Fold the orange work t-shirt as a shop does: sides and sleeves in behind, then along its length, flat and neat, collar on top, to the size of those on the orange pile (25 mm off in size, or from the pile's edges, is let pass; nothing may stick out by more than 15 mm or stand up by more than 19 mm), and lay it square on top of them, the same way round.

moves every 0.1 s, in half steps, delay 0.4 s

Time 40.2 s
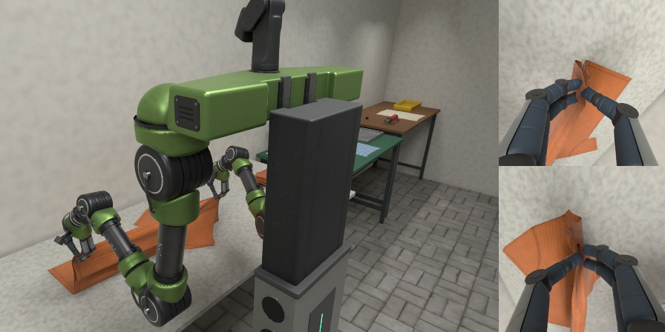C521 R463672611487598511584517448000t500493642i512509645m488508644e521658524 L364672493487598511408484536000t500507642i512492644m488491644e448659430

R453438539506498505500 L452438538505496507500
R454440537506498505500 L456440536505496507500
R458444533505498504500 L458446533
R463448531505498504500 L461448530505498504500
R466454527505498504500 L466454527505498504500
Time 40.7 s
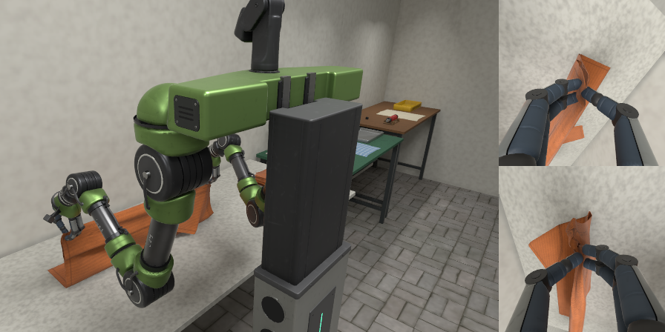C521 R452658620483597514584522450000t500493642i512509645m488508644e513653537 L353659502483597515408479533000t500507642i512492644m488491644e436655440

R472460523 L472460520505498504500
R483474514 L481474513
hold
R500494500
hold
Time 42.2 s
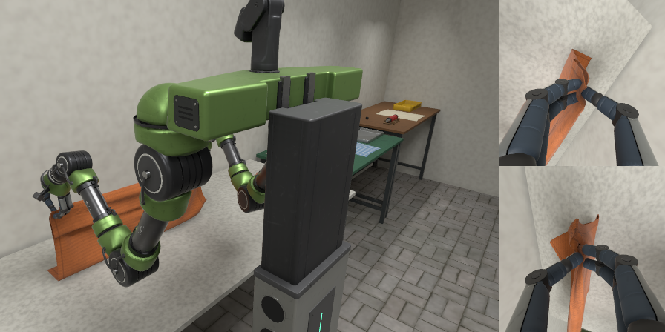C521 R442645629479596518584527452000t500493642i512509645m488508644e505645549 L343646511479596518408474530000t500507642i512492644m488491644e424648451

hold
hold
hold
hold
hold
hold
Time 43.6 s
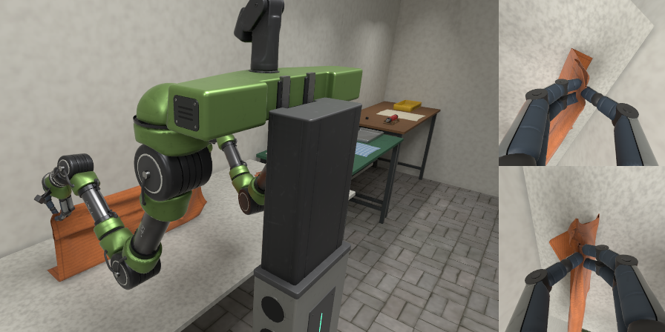C521 R443648628478596518583528452000t500493642i512509645m488508644e506647547 L344648510479596518408474530000t500507642i512492644m488491644e426649449

R529538475 L528538474502502504500
R531540474502504504500 L532540472502502504500
R535540472502504504500 L533540471502502504500
R535540469 L535540469502504504500
R539540467502502504500 L537540466503504505500
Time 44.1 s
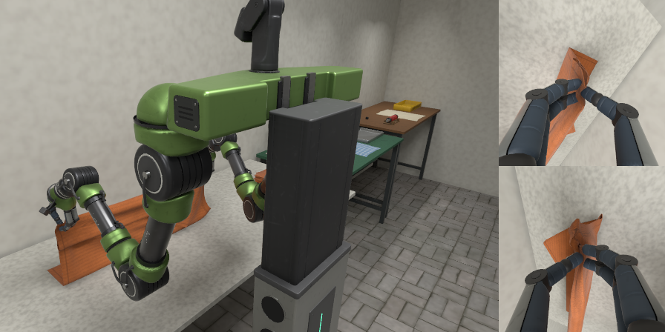C521 R447656625477595519583530453000t500493642i512509645m488508644e511651540 L348656507477595519409472530000t500507642i512492644m488491644e433653443

R540540466503502505500 L540542466
R541542464503504505500 L541542464503504505500
R543542463503504505500 L543542463
R544544461503504505500 L544542461503504505500
R544544461503504505500 L544544461503504505500
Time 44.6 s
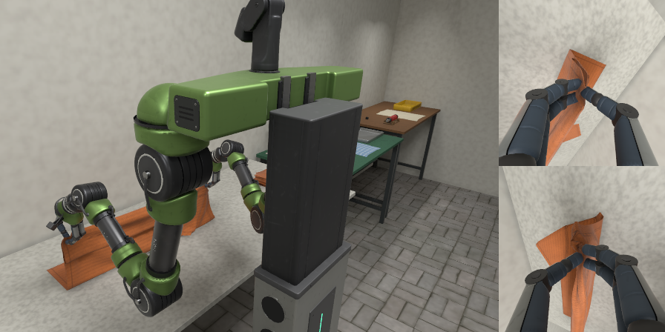C521 R453665619474594521581533451000t500493642i512509645m488508644e518656530 L355665501475594521411469532000t500507642i512492644m488491644e443658434

R546544463503504505500 L546544463503504505500
R543544463503504505500 L546544463503504505500
R544546464502504504500 L543546463503504505500
R543546463502504504500 L543548463503504505500
R541546464503502505500 L541548464503504505500
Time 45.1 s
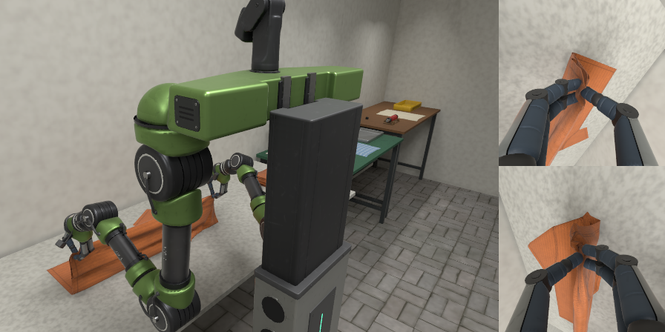C521 R462674612471593524578537450000t500493642i512509645m488508644e526660516 L363674494472593524413465533000t500507642i512492644m488491644e456660423

R541546464503502505500 L541548464503502505500
R541548464503502505500 L541548464502502507500
R541548464503504505500 L541548464502504507500
R540546466503502505500 L540546466
R539544467503502505500 L540544466503504505500
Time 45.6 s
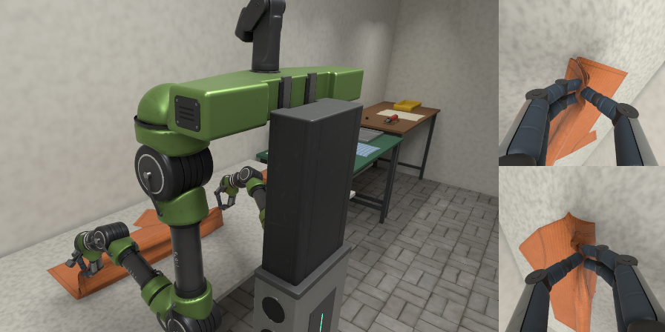C521 R472685604468591526575541449000t500493642i512509645m488508644e533660499 L373685486469591527415460535000t500507642i512492644m488491644e472659410

R539542467503502505500 L539542467503502505500
R539540467 L540540466503502505500
R539538467502502504500 L539538467502502504500
R537534469502502504500 L539536467502504504500
R536532470502504504500 L536532470
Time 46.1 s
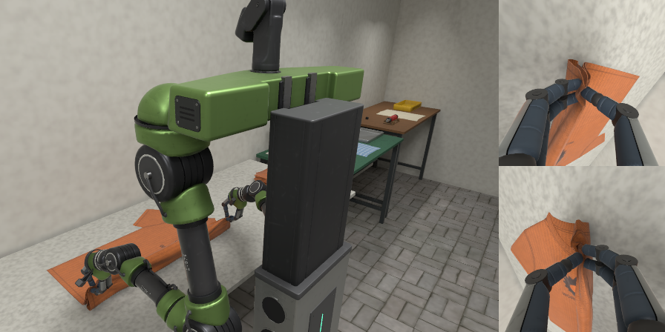C521 R479694597465589529573545448000t500493642i512509645m488508644e535659489 L381694479466589529418457537000t500507642i512492644m488491644e481656403

R533528471 L536530470502502504500
R523520480 L535526472502502504500
R513510488 L532522472
L523514480
hold
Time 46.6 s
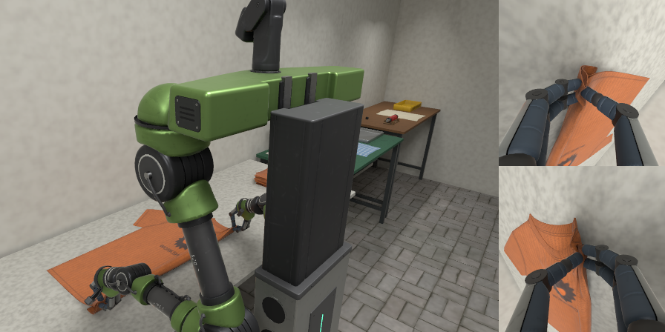C521 R488702590462587531570549448000t500493642i512509645m488508644e535656478 L389702472463588531420453538000t500507642i512492644m488491644e492651395

hold
L500500500
hold
hold
hold
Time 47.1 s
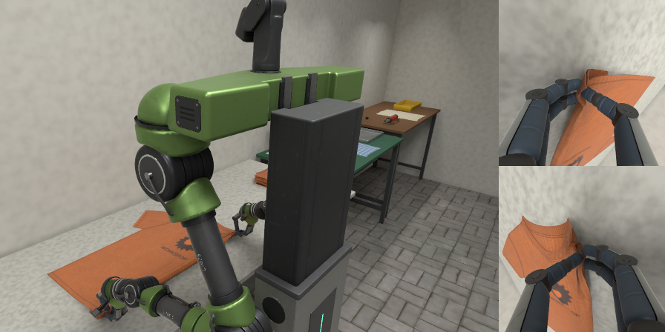C521 R490704588462587531570549447000t500493642i512509645m488508644e535656476 L394706468462587532421452538000t500507642i512492644m488491644e496648392

hold
R500498500502500501500
R500500500
R504504498498500499500 L501502498
R507506495495500496500 L503504497499502502500
R511510494492502493500 L507508495
R512514492492502491500 L508510494
R513516491492502491500 L508512494
R513516488492502491500 L508512494502502501500
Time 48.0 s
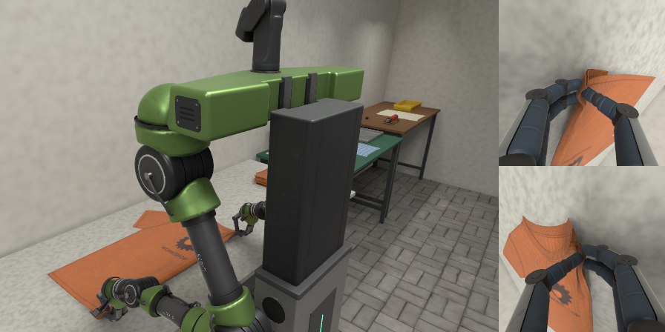C521 R490705588462587531570549448000t500493642i512509645m488508644e534656476 L394706468462587532421452538000t500507642i512492644m488491644e496648392

R512514489492502491500 L508510494
R511512491494500492500 L507508495
R507508495 L504506495
hold
hold
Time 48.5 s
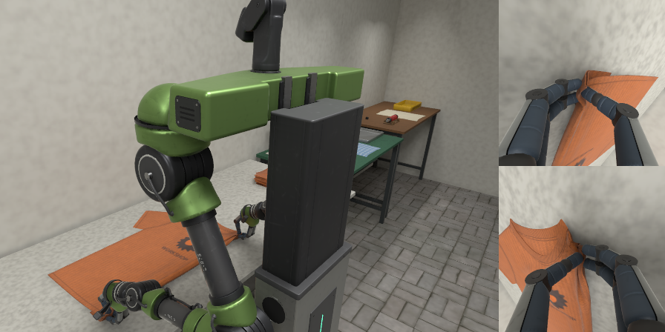C521 R493708586468591526572541444000t500493642i512509645m488508644e535656476 L396708467462587532422451539000t500507642i512492644m488491644e498648392

hold
hold
hold
hold
R500500500
L499498502499500502500
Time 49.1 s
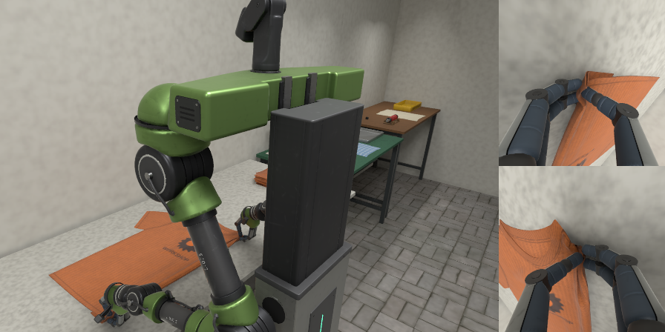C521 R494709585471593524573538443000t500493642i512509645m488508644e535656477 L396710466462587532422451539000t500507642i512492644m488491644e498647392

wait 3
L501500498
Li500519491
Rt500517490i500485493m500486493 Lt500483491i500513494m500514494
Rt500501499i500498499m500499499 L501498498t500499499i500501500m500501500
R501498498498502499500t500490503i500508502m500509502 L503496500500500497500t500510503i500492502m500492502
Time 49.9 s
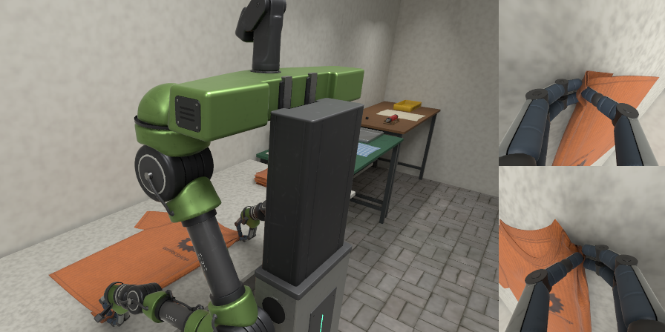C521 R494709585471593524573538443000t500493642i512509645m488508644e535656477 L396709467461586532422451540000t500507642i512492644m488491644e498648391

R501496498t500488504i500509502m500510503 Lt500512504i500490503m500491503
R501496498497500497500t500486504i500511502m500512503 L503496497t500514503i500488502m500488502
R501496498t500493502i500506501m500506501 L503496497498500499500t500507501i500493501m500494501
R501496498497500497500t500496500i500505500m500505500 L503496497497500497500t500504500i500496500m500496500
R503496497t500498500i500503500 L503494497t500503500i500496500m500497500
Rt500497500i500504500m500503500 L503494497i500497500
R503496497498500499500t500497500m500503500 L503494497500498497500t500504500i500496500m500496500
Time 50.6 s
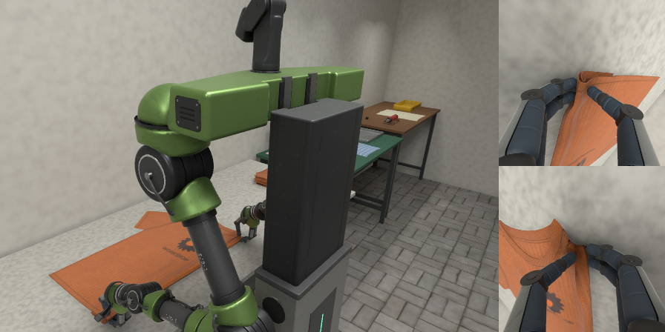C521 R494709585472593524573537442018t500482646i512517646m488517647e535656477 L396709466462587532422452540019t500518645i512483646m488483647e498647391

Rt500497500i500503500m500503500
R501496498498500499500
L501498498
Ri500501500
R500500500
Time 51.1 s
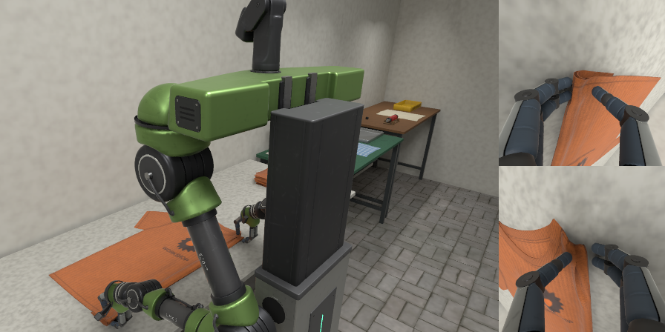C521 R494708585473594522573535442029t500476646i512523647m488523647e535656477 L397708466463588531421453540030t500524646i512477647m488477647e498647391

hold
hold
R500484500498500496500 L503484500497500497500i500499500m500499500
R500468500497498495500t500499500i500501500m500501500 L503466500495500496500t500501500i500498500m500498500
R500452500494498492500 L504450498494500495500
R500446500492498491500t500498500i500501500m500502500 L501444498492498493500t500502500i500498500m500498500
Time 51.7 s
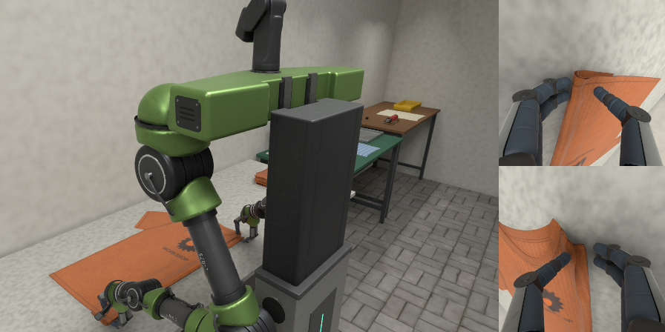C521 R494708585474594522574534441033t500474646i512525647m488525647e535656477 L397708466464588530421454540034t500526646i512475647m488475647e498647391

R499444502492498491500i500501500 L500446500491498492500
R496446505492498491500t500498500i500502500m500502500 L496446505492498491500t500502500
R487448509494498492500 L487448512491498489500i500499500m500499500
R477448520494498492500t500498500i500502500m500502500 L473448522492498488500t500502500i500498500m500498500
R463450531494498492500 L460448534491498489500
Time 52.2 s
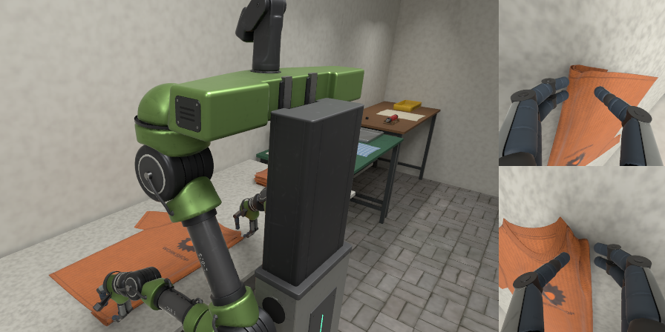C521 R494700585478596518576529441036t500473646i512526647m488526647e535657479 L398700465467590527419458541038t500528646i512473647m488473647e498647390

R449452543494498492500i500502500m500502500 L445450545492498488500t500502500i500498500m500498500
R436454553494498492500 L434454554491498487500
R428458559494498492500t500498500i500502500m500502500 L426460561491496487500t500502500i500498500m500498500
R425466562492498491500 L424468564491496487500i500499500
R426474561492500491500t500498500i500502500m500502500 L425474565491496487500t500502500i500498500
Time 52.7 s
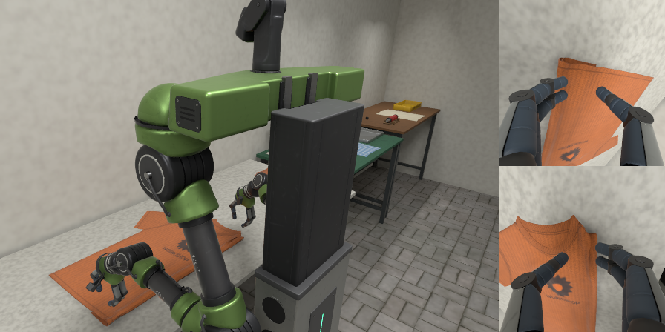C521 R490690588484598514578521441040t500470646i512528647m488528647e535659488 L393689469473594521415467542042t500530646i512471647m488471647e491651395

R429484558494500492500 L428484562491498487500t500501500
R433490553495500493500t500498500i500502500m500502500 L432490557491498489500t500502500i500498500m500498500
R436494553497500495500 L434496554492498491500t500501500
R437494551497500495500t500498500i500502500m500502500 L436498553492498491500t500502500i500498500m500498500
R437496551497500495500 L437498554492498491500
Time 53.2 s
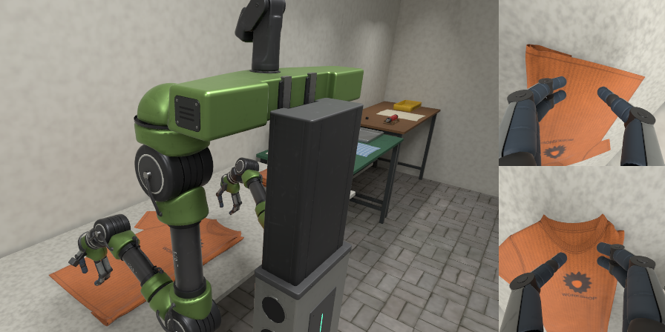C521 R475683601490599508580513441045t500468646i512531647m488531647e529660510 L378682482483598513412479542047t500532646i512469647m488469647e468660413

R438496550495500496500t500498500i500502500m500502500 L437498554492498491500t500502500i500498500m500498500
R440498551497500497500 L439498553494498492500
R443498548497500497500t500498500i500502500m500502500 L440498551494498492500t500502500i500498500m500498500
R444496547498500496500 L443498548495498493500
R446496544498500496500t500498500i500502500m500502500 L447498546495498493500t500502500i500498500m500498500
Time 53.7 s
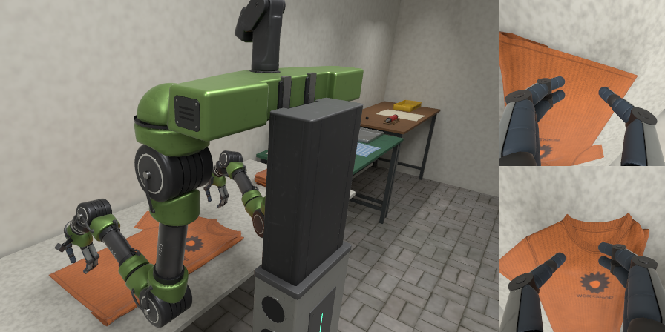C521 R461682612495600504580507441049t500466646i512533647m488533647e519657527 L364682494490599507410488541050t500534646i512467647m488467647e449659429

R451496542498500496500 L451498542495498493500
R454498537497500497500t500498500i500502500m500502500 L453498539495498493500t500502500i500498500m500498500
R458498533497500497500i500502500 L459498536497498495500t500501500
R465498528 L464498530498500496500
R477496517 L476498519498500499500
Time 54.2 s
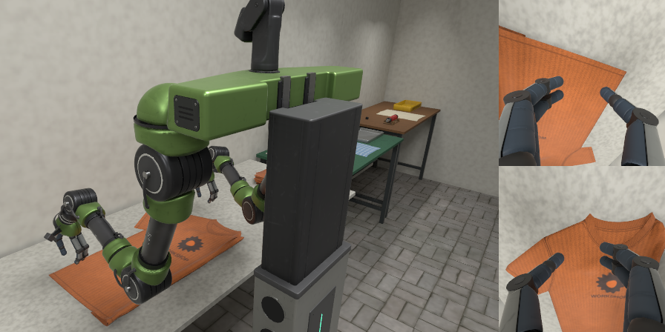C521 R449682623498600502580503441054t500464646i512535647m488535647e509651539 L352682505496600502409496541055t500537646i512465647m488465647e434654442

hold
L499498502500500500500
R501498498
hold
hold
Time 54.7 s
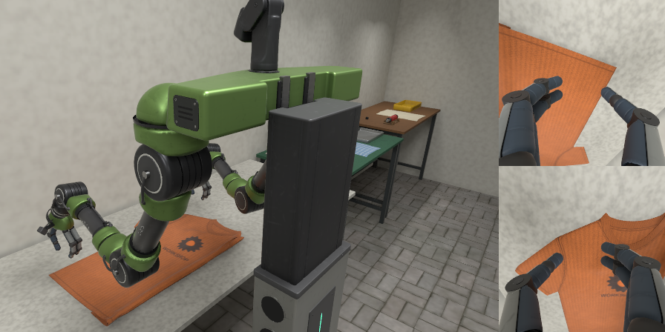C521 R442682629500600500580500441057t500463646i512536647m488536647e503645548 L344682512500600499408500540057t500538646i512463647m488464647e424648450

R498508499t500501500i500499500m500500499 L500508497
R497518497498500499500 L498518496
R494532495 L498532493
R492540493 L497540495500502500500t500499500i500501500m500501500
R490548494501500498500 L498548493
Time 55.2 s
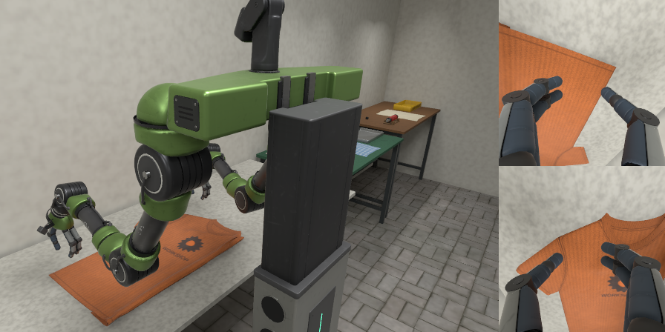C521 R441682629500600500580500441057t500463646i512537647m488536647e502645548 L344682512500600499408500540057t500538646i512463647m488464647e424648451

R490552494m500499501 L497552495
R490556494 L498556493500502497500
R490558494498502499500 L497556495t500499500m500501500
R490558494 L497556495
R487556494 L497556495500502500500
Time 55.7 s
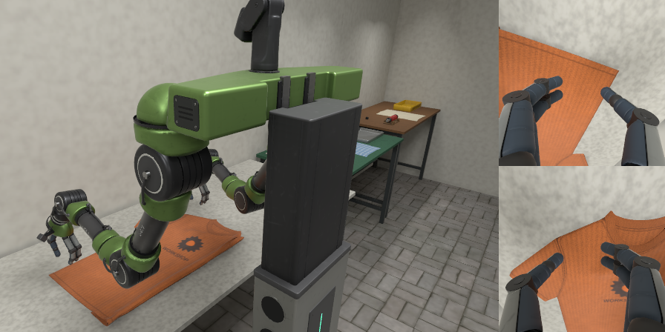C521 R440689629501600500580499441055t500463646i512536647m488536646e502645547 L343690511500600499409501541056t500537646i512464647m488464647e424648450

R488552492 L498552493
R490548494500500500500i500499500 L498548493500502500500i500501500
R492540493 L500540494
R494532495 L498532496
R497518497 L500520497
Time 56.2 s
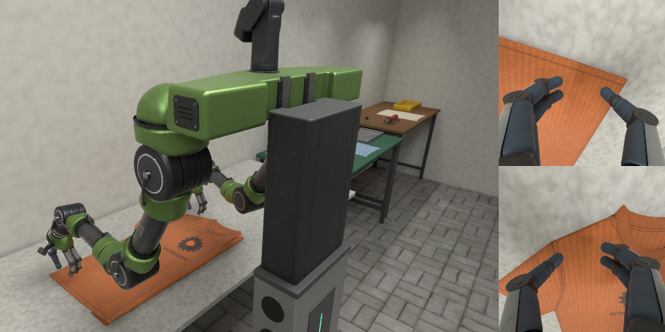C521 R437703628502600499580498440055t500463646i512536647m488535647e501645547 L342703510502600499409502542055t500536646i512464647m488465647e425649449

hold
hold
hold
hold
hold
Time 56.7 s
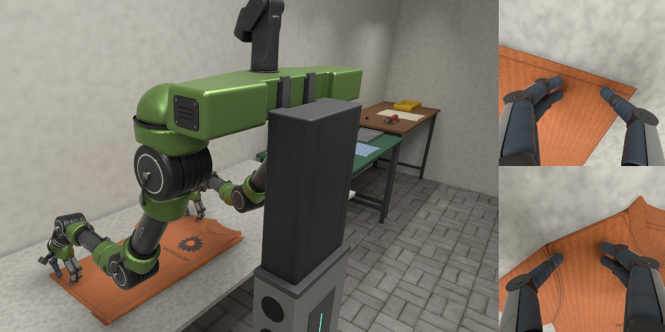C521 R435710627502600499580498440055t500463646i512535647m488535647e500644547 L342709510502600499409502542055t500536646i512465647m488465647e424649449

hold
R503498497
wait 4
R501500498 L501502498
R501504498 L501506498
R501506498 L501508498
R501506498 L501510498
R501506498 L503510497
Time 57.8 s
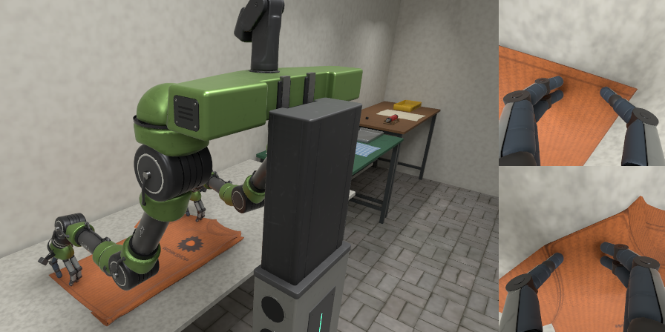C521 R436710627502600499580498440055t500463646i512535647m488535647e500644547 L342709510502600499409502542055t500536646i512465647m488465647e424649449

R501508498 L503510497
L503512497
hold
Rt500500499 L503510497500500497500
Rm500500499
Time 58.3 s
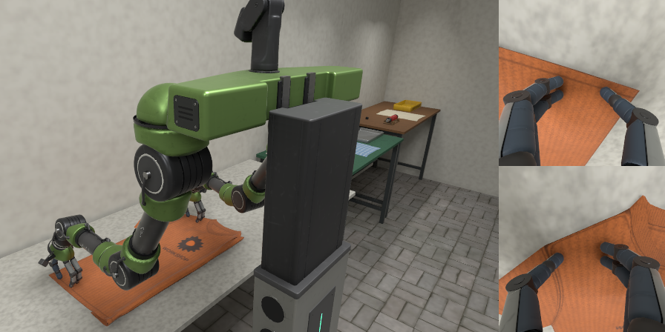C521 R436711627502600499580498440054t500464646i512535647m488535647e500644547 L342711510501600499409502542054t500536645i512465647m488465647e424649449

Li500501500
L503508497
hold
Rt500500501
hold
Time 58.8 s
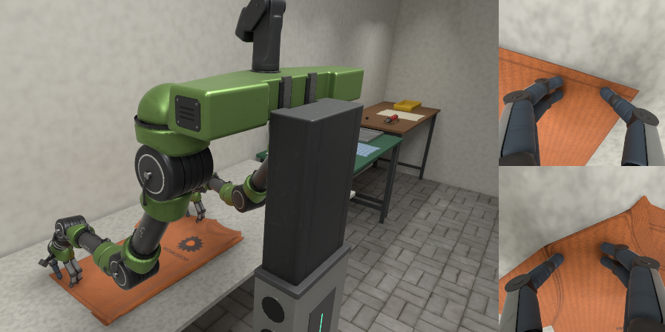C521 R436711627501600499580498440054t500464645i512535647m488535646e499644548 L341711510501600500409501542054t500536645i512465647m488465647e424649449

Ri500499499 Lm500501500
Rm500499501
hold
Rt500503500i500498500m500498500 Lt500497500i500503500m500503500
R503506497t500510499i500493500m500493499 Lt500490499i500508499m500508499
Rt500516497i500488499m500488498 Lt500483497i500513498m500513498
Rt500515496i500489498m500489498 Lt500484497i500512498m500513498
R503506497t500510498i500491499m500491499 Li500509499
Rt500503500 L503506497t500496500
Rt500499502i500498501m500498501 Lt500500502i500503501m500503501
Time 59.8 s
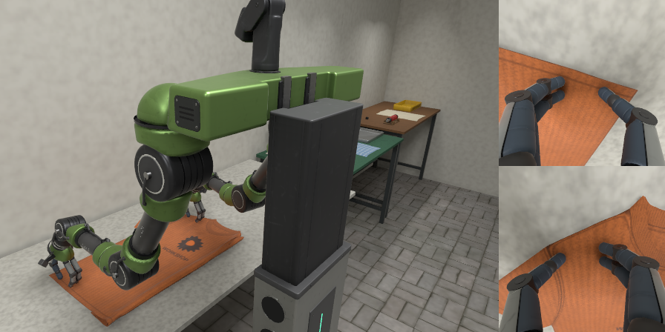C521 R435711627501600499580499440045t500470645i512531646m488532646e499644548 L341711510501600500409502542045t500531645i512469646m488469646e424649449

R501504496 Lt500502502i500501501m500501501
R500506497t500498502 L503508497t500503502
hold
Rt500498501 Li500500501m500500501
Ri500500501m500500501 L500508497
R503508497t500497501i500501501m500501501 Lt500504502i500499501m500499501
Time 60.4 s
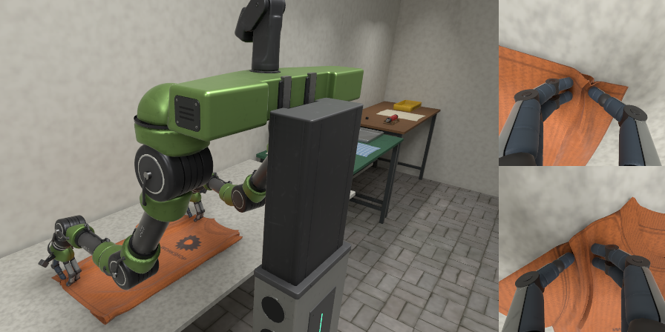C521 R436711627502600499580498440024t500480644i512521645m488522645e499644548 L342711510502600499409502542022t500518643i512479645m488479645e424648449

Rt500494501i500504501m500503501 Lt500507502i500496501m500496501
Rt500491501i500506501m500506501 Lt500510502i500493501m500493501
Rt500491501i500507501m500507501 Lt500511501i500492500m500492500
R503508497t500491501i500507501m500507501 Lt500511501i500493500m500492500
Rt500493501i500507501m500506501 Lt500509501i500494500
Rt500494501i500506501m500505501 Lt500508502i500495501m500495501
